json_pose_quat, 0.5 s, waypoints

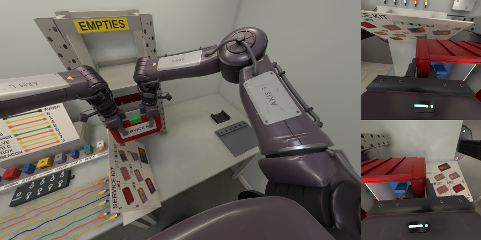R 580 -69 335, -3 16 -99, -100 -1 3, 23. L 579 56 335, -3 -13 -99, 100 0 -3, 23. Base. Head -24 45. Camera 136 -34 783, 64 -29 -71, -41 -91 0
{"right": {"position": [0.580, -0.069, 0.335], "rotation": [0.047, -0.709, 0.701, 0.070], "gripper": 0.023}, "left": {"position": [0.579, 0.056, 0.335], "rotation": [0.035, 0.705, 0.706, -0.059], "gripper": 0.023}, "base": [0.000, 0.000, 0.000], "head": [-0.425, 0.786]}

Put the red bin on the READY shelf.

{"right": {"position": [0.631, -0.068, 0.318], "rotation": [0.079, -0.713, 0.695, 0.043], "gripper": 0.000}, "left": {"position": [0.631, 0.057, 0.318], "rotation": [0.061, 0.711, 0.700, -0.031], "gripper": 0.000}, "head": [-0.422, 0.786]}
